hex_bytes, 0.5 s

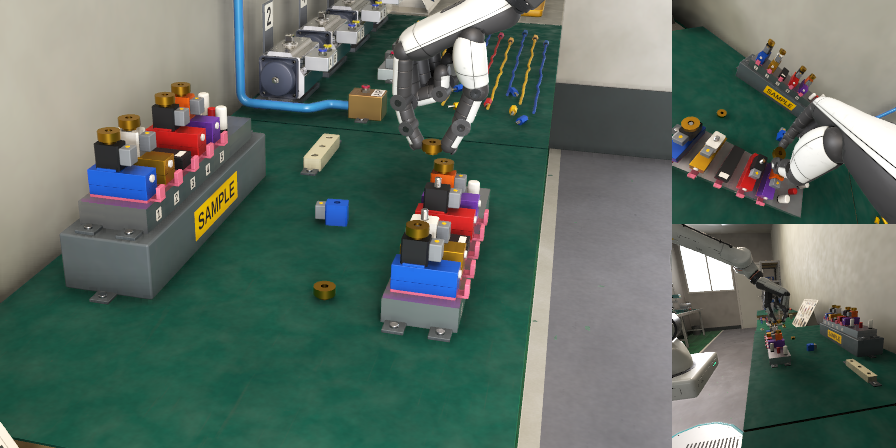R 129 359 1059, -1 100 1, -95 -1 31, 9, tips 22 45 176, 22 87 178, 9 64 89, -14 61 79, -31 60 72. Base. Camera 517, 1 41 91, 100 -2 0

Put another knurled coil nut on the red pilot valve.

88B7748AD7F180E765FFF800800800800800800800800800800800800800800800800800800
